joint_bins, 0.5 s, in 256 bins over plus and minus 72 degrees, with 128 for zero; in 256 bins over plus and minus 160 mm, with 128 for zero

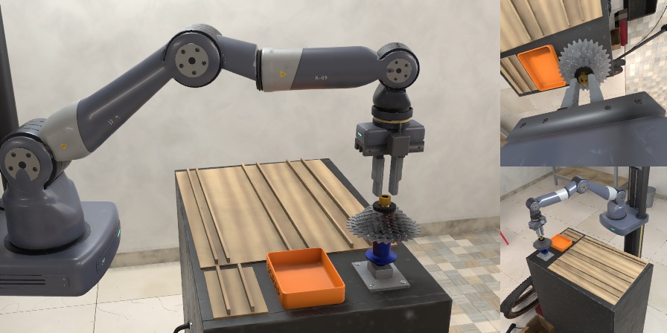R joints 3 64 24 0 93 72, 708 -36 185, -1 0 -100, 97 25 -1, 20. Torso joints 583. Base. Camera 508 -1065 624, -4 93 -36, 100 4 -1

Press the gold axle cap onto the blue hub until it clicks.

128 128 129 128 127 128 30 128 128 128 128
